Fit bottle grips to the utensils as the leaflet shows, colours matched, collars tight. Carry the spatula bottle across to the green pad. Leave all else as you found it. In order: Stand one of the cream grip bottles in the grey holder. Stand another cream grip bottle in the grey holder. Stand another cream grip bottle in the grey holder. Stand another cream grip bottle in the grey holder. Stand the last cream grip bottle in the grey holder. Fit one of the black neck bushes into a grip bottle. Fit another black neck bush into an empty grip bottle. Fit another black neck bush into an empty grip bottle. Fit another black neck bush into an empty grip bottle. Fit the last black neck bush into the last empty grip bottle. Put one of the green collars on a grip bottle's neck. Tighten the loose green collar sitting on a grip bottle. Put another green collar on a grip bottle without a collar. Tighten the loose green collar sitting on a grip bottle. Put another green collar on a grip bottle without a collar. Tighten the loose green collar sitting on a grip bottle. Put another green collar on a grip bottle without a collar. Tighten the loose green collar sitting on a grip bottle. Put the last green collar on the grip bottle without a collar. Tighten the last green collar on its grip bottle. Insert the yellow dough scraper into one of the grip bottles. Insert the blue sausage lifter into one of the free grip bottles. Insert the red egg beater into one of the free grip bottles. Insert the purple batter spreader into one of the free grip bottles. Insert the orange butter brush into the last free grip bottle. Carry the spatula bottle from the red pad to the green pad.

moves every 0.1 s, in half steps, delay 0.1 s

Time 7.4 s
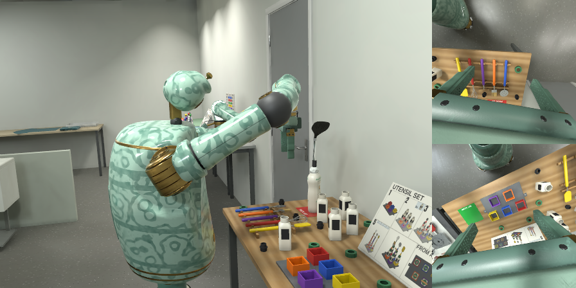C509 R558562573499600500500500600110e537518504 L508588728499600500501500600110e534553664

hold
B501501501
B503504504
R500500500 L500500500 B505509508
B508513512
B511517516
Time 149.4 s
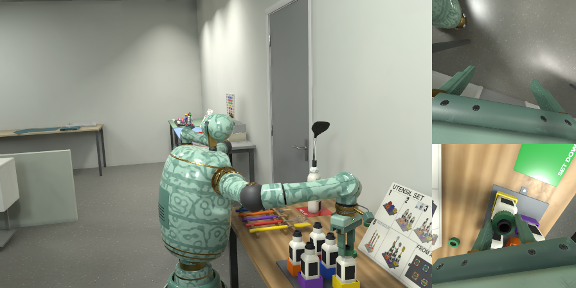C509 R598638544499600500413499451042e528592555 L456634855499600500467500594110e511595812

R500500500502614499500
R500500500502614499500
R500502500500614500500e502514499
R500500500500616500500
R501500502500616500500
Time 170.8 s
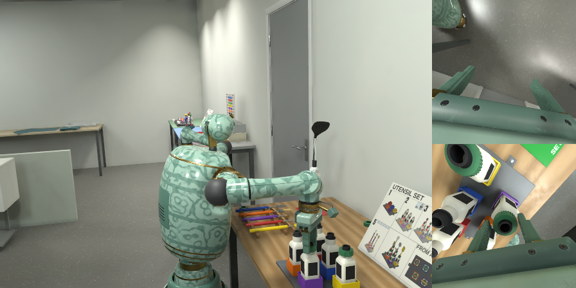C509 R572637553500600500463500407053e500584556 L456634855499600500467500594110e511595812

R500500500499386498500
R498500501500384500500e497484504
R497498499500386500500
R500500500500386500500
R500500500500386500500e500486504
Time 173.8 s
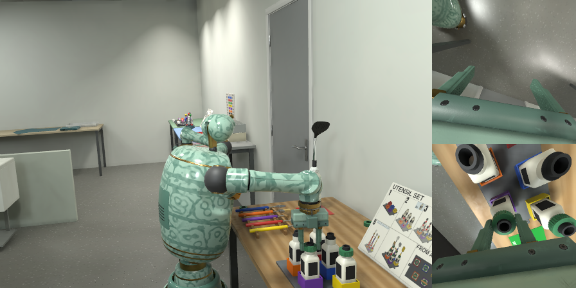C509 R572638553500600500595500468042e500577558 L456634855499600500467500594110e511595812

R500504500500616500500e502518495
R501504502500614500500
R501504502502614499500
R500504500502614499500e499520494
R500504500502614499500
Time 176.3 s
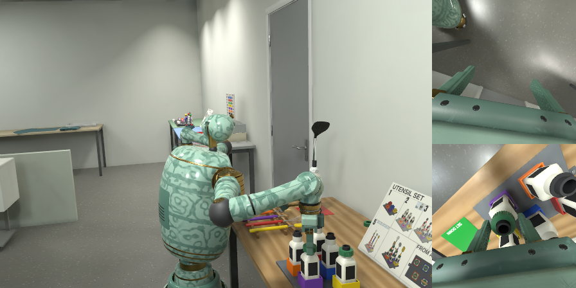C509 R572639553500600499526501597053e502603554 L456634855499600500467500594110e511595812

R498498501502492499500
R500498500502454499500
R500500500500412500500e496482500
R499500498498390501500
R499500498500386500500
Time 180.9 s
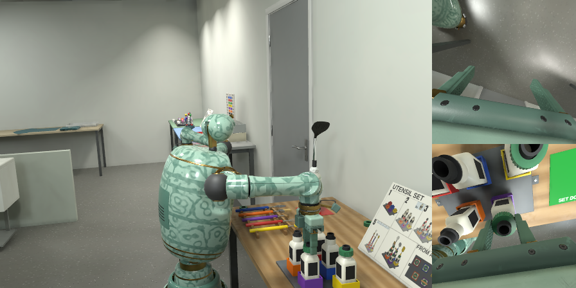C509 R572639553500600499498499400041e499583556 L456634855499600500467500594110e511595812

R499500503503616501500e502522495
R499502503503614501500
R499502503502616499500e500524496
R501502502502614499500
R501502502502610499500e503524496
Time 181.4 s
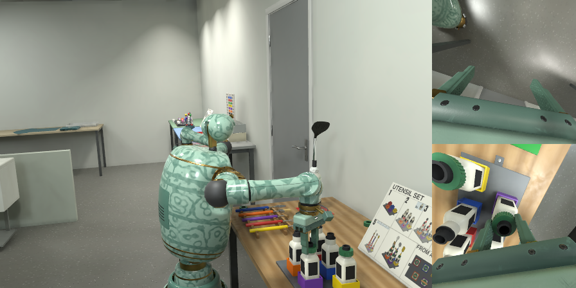C509 R572639553500600499412500452041e499589555 L456634855499600500467500594110e511595812

R501502502502596499500
R500500500502578499500
R500502500502568499500e501518497
R500502500502568499500
R500502500502568499500
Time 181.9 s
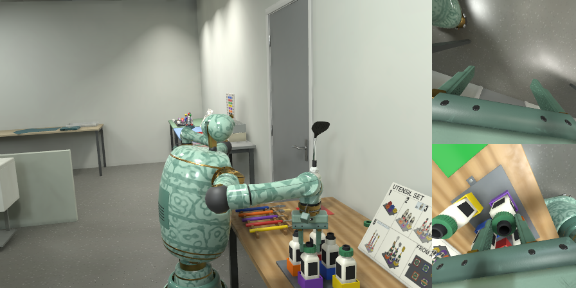C509 R572639553500600500405500532041e500593555 L456634855499600500467500594110e511595812

R500502500500566500500
R500500500500492500500
R500500500500466500490
R499498498500482500490
R499498498500500500490
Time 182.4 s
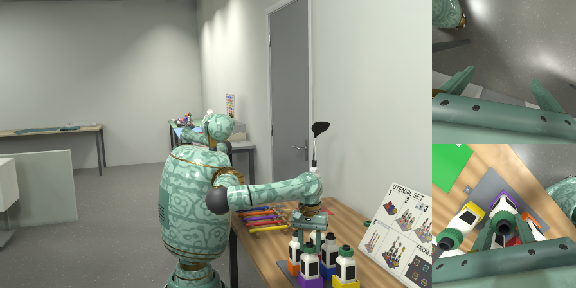C509 R572639553500600500408500539042e500592555 L456634855499600500467500594110e511595812

hold
R500500500499500498521
hold
hold
hold
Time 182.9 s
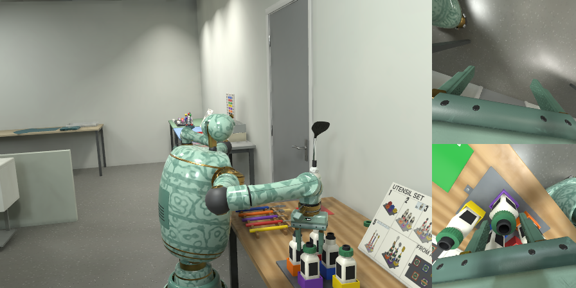C509 R572639553500600500408500540063e500592555 L456634855499600500467500594110e511595812

R499496498
R498478501e504498500
R501456506500498500500e509488500
R513446520498492501500e522480499
R525448536497486502500
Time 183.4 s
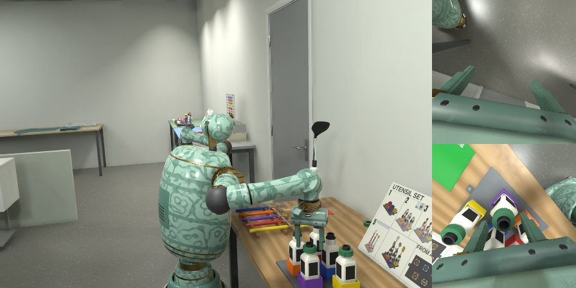C509 R572633554500600500408500539063e502590555 L456634855499600500467500594110e511595812

R538460556495476503500
R547472572495468503500
R552484576492464502500
R553490578491462500500
R553494578491462500500
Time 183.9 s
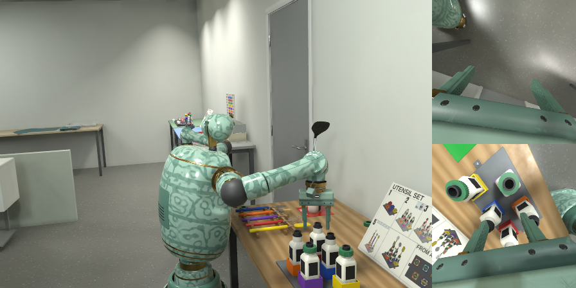C509 R583625571499600493401500514063e518586555 L456634855499600500467500594110e511595812

R553498578493460499500e588520510
R555502577493462499500
R554502575493464499500
R538502556495472498500
R520502532497484499500
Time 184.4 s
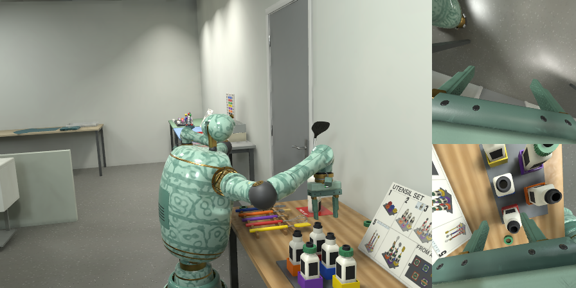C509 R598625592502599486402499478063e541594559 L456634855499600500467500594110e511595812

R512500516499492498500
R510500513499492498500
R511500515499492498500
R512502516500492500500e524516510
R512500516497492499500e519502510 Le500498500
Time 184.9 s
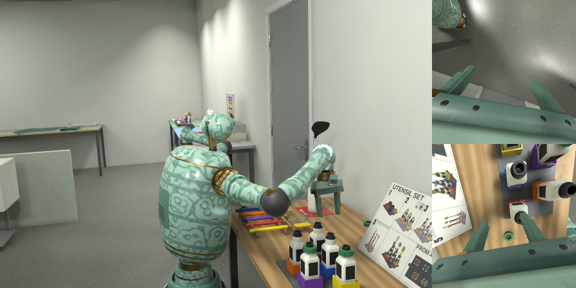C509 R600625596505599485404500471063e547600561 L456634855499600500467500594110e511595812

R512500516497492499500e518498508
R512498516497492499500e518500508
R515502523497488499500e525500511
R531504547496478497500e544500526
R547506568494468497500e561498539
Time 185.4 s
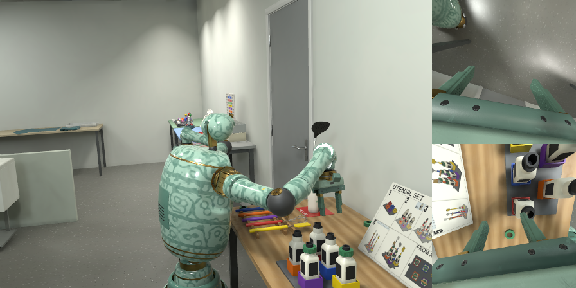C509 R604626601506598483407500463063e554600565 L456634855499600500467500594110e512595812

R556506579493462495500e566492548
R556508579493462495500e559488547
R556510579494462494500e555486549
R556512579494462494500e548482549
R557514581496462493500e543480549
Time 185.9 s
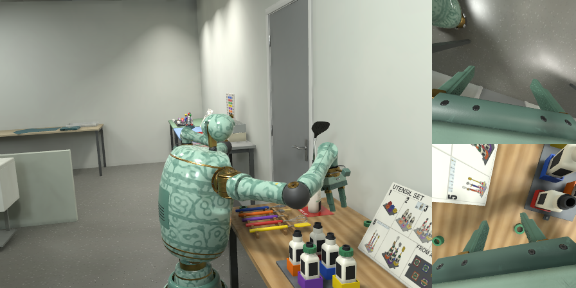C509 R619629621516597480425499434063e570596578 L456634855499600500467500594110e511595812

R557514581495460491500e539478549
R557516578495462491500e538484552
R558516580498462492500
R557520578498460492500
R557524578498460492500
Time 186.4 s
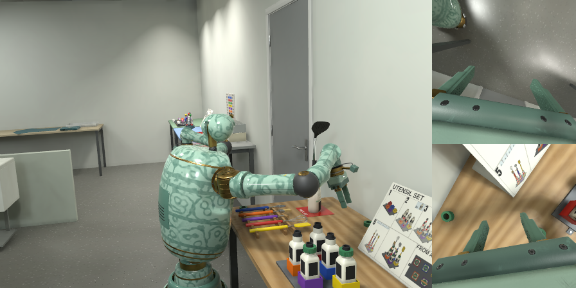C509 R634633642528595483452499412063e580593593 L456634855499600500467500594110e511595812

R559526577499462489500
R560528574500462491500
R560532574500460491500
R559534573501460490500
R560540570501462490500
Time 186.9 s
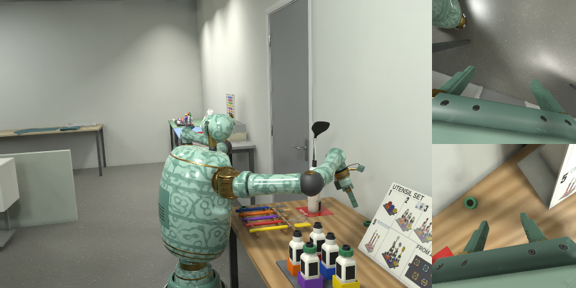C509 R650640662538592493485499401063e587598608 L456634855499600500467500594110e511595812

R559546565501462490500
R559552561501460490500
R557558553503462489500
R555564545504462491500
R549564534504464491500
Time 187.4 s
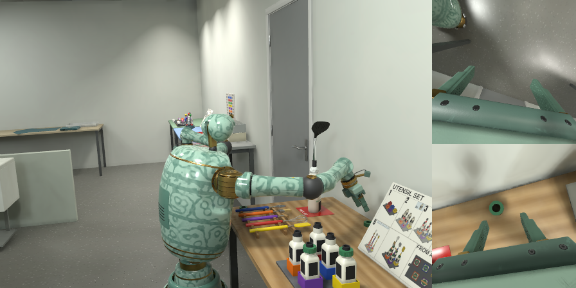C509 R666654679545589510523499403063e590607623 L456634855499600500467500594110e511595812

R538554522503472494500
R522540511504482495500
R509522504
hold
R499502498
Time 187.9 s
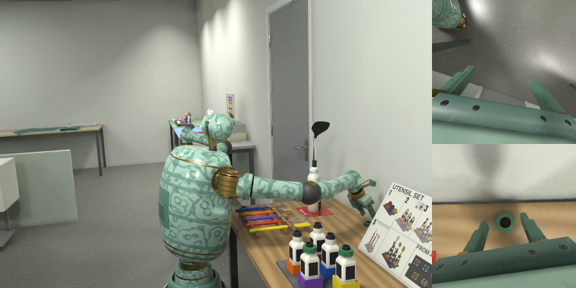C509 R672663682546587518537500407063e590613628 L456634855499600500467500594110e511595812

R499500498500500500500
R499500498
hold
R499504498
R500516500
R498528501
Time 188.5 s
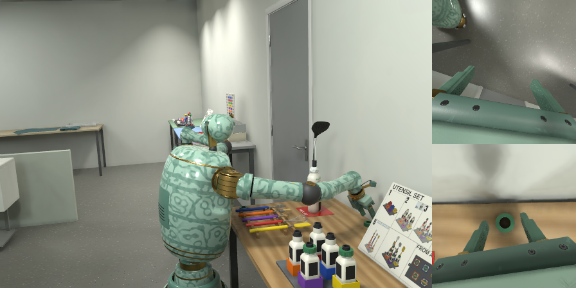C509 R672664682546587518537500407063e589614628 L456634855499600500467500594110e511595812

R498532501
R498530501
R498522501
R500510500502500499460
R499502498500500500460
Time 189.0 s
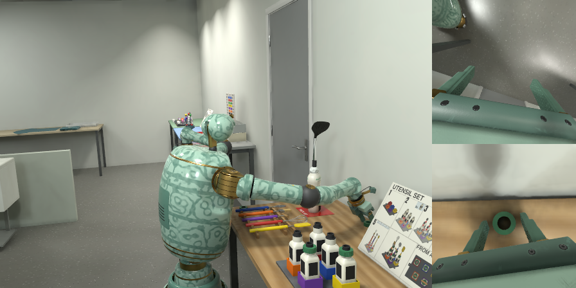C509 R672671682546587518537500407063e589617629 L456634855499600500467500594110e511595812

R499496498500500500460
hold
hold
R500498500500500500460
R500500500500500500490
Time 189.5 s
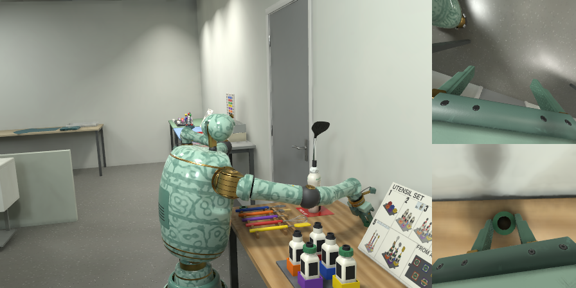C509 R672671682546587518537500407042e589617629 L456634855499600500467500594110e511595812

R500498500500500500490
R499498498500500500490
hold
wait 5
R497498499
hold
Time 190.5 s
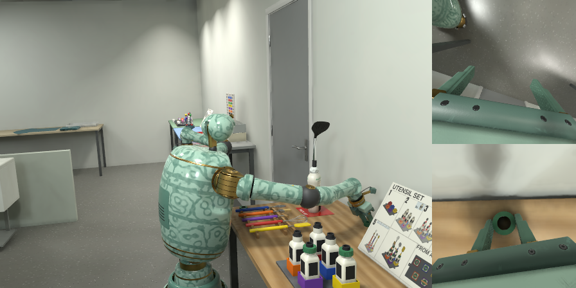C509 R672671682546587518537500407042e589617629 L456634855499600500467500594110e511595812

hold
hold
R496478497
R490456490
R473444472500496500500
R452448451498492501500
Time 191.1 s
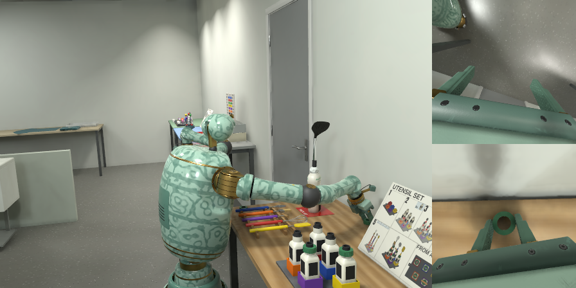C509 R671665681547587518537500407042e589614622 L456634855499600500467500594110e511595812

R436452435499488503500
R430456429498484505500
R427458426498482505500
R424460426498482505500
R423460424498482505500
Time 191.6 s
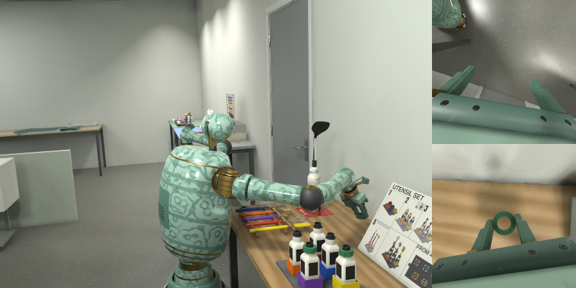C509 R654653664543587523548499412042e581608595 L456634855499600500467500594110e511595812

R425460423498482505500
R425462423498482505500
R423464424498484505500
R423464424497484504500
R425464423497482504500
